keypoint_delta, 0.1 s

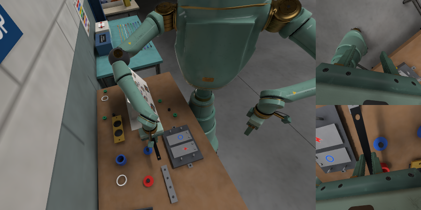R -91 708 359, 0 100 0, -96 0 -29, 17. L 393 664 382, 0 100 1, -72 0 -69, 66. Base. Camera 806, -7 76 65, 100 10 0

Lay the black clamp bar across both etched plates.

R553503508484500494518500505 L500500500 B500500500
